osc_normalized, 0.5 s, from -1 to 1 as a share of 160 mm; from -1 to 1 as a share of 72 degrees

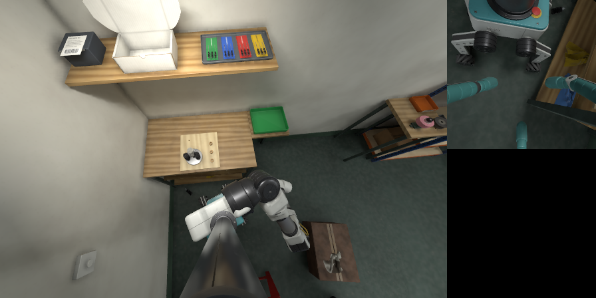R -4 -363 645, 19 38 -91, 91 -41 2, 74, tips 0 -43 199, 37 22 200, -37 22 199. Base. Camera 19 -35 1982, 32 -16 -93, -46 -89 0

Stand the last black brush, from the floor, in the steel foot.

[0.054, -0.067, -0.531, -0.259, -0.011, 0.189, 0.15, 0.000, 0.000, 0.000, 0.000, 0.000, 0.000, 0.000, 0.000, 0.000, 0.000, 0.000, 0.000]
